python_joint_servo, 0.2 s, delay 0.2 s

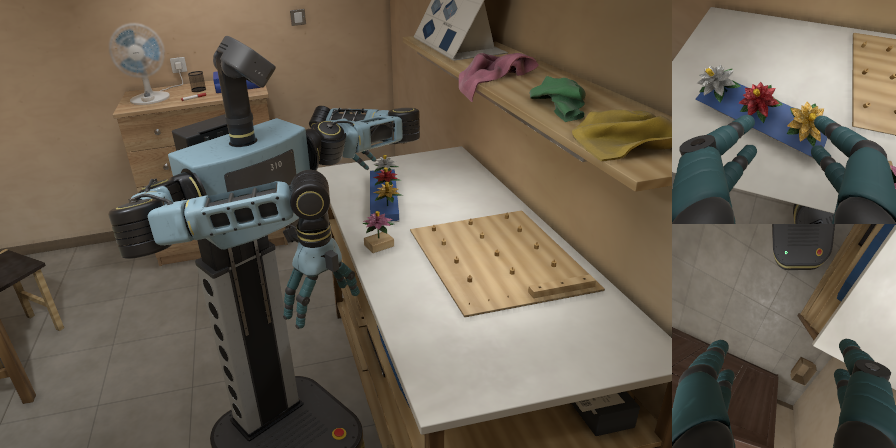R joints 111 33 -95 86 -73 97 143, 503 -139 327, 0 0 -100, 0 100 0, 112, tips 19 -66 131, 19 66 131, -19 66 131, -19 -66 131. L joints 69 79 117 120 -51 -110 -33, -157 568 205, 20 61 -77, 95 -31 0, 62, tips 19 39 131, 19 -39 131, -19 -39 131, -19 39 131. Torso joints 731. Base. Camera 1199 -626 956, -69 53 -48, 64 76 -8
right.servo_j([1.930, 0.584, -1.666, 1.503, -1.277, 1.695, 2.494])
right.gripper.move(0.112)
right.move_thumb(0.019, -0.066, 0.131)
right.move_index(0.019, 0.066, 0.131)
right.move_middle(-0.019, 0.066, 0.131)
right.move_ring(-0.019, -0.066, 0.131)
left.servo_j([1.208, 1.373, 2.039, 2.096, -0.886, -1.927, -0.573])
left.gripper.move(0.062)
left.move_thumb(0.019, 0.039, 0.131)
left.move_index(0.019, -0.039, 0.131)
left.move_middle(-0.019, -0.039, 0.131)
left.move_ring(-0.019, 0.039, 0.131)
torso.move(0.731)
base.move(0.000, 0.000, 0.000)

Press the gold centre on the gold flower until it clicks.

right.servo_j([1.929, 0.582, -1.667, 1.501, -1.278, 1.695, 2.493])
left.servo_j([1.195, 1.423, 2.033, 2.076, -0.922, -1.947, -0.592])
left.gripper.move(0.061)
